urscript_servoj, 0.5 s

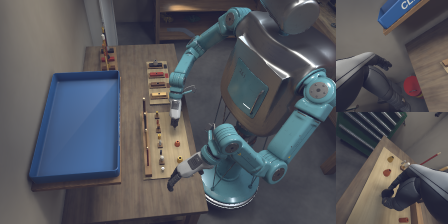R joints 17 37 -41 111 44 -58 -13, 378 -127 60, 0 0 -100, 56 83 0, 12, tips 15 26 124, 16 63 126, 6 44 70. L joints 43 17 -10 108 18 -106 15, 537 247 293, 0 0 -100, -100 0 0, 96, tips 15 12 123, 21 -106 124, 4 -106 125. Torso joints 395. Base. Camera 782 552 1104, -30 -56 -77, -90 42 4
servoj([0.2976, 0.6511, -0.7164, 1.9437, 0.7716, -1.0188, -0.2249]) # right
rq_move(222) # right
set_thumb([0.015, 0.026, 0.124]) # right
set_index([0.016, 0.063, 0.126]) # right
set_middle([0.006, 0.044, 0.070]) # right
servoj([0.7474, 0.2972, -0.1758, 1.8778, 0.3102, -1.8498, 0.2592]) # left
rq_move(0) # left
set_thumb([0.015, 0.012, 0.123]) # left
set_index([0.021, -0.106, 0.124]) # left
set_middle([0.004, -0.106, 0.125]) # left
set_torso([0.395])
set_base([0.000, 0.000, 0.0000])

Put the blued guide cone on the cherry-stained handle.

servoj([0.1710, 0.9730, -0.5393, 2.0316, 1.1064, -0.9206, -0.4110]) # right
rq_move(255) # right
set_thumb([0.016, 0.037, 0.121]) # right
set_index([0.017, 0.051, 0.123]) # right
set_middle([0.006, 0.044, 0.066]) # right
servoj([0.7447, 0.2975, -0.1760, 1.8758, 0.3097, -1.8459, 0.2586]) # left
set_torso([0.396])
set_base([0.000, 0.000, -0.0001])
